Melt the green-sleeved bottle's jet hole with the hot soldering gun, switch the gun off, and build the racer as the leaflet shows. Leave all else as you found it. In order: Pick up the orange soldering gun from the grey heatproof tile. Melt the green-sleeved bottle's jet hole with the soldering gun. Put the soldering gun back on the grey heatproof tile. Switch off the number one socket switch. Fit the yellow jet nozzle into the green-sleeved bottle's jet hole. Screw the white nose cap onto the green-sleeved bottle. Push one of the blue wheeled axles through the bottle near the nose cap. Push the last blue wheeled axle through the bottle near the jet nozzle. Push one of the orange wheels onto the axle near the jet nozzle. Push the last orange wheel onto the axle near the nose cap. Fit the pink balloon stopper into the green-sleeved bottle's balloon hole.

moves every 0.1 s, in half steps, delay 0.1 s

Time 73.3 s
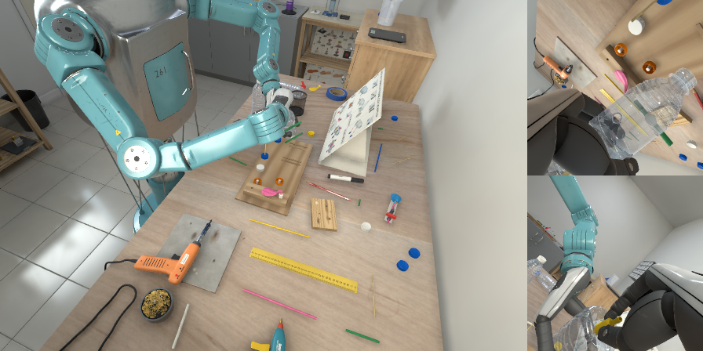C546 R522607419524579557525438574001t515535624i517557625m506545563e441604360 L532627429579525444559445559027t518475623i522433624m504433624e506577536

R503522511499500501500
R503520508 Lt500474492i498518495
hold
hold
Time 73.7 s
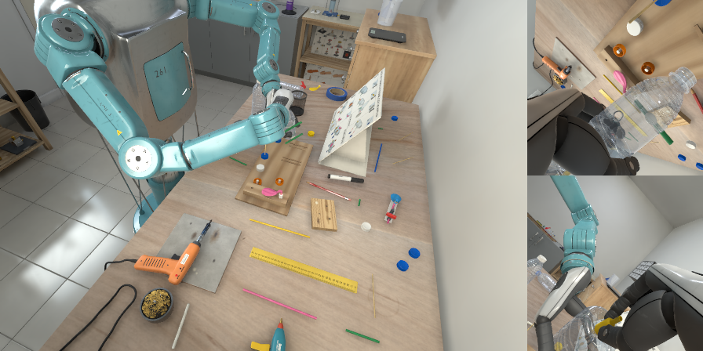C546 R522608420524579557525438575001t515535624i517557625m506545563e441605361 L532627429579525444559445559023t520473623i522434624m504435624e506577536

Lt498476492i499519494m500507498
hold
R500510503
R499504499
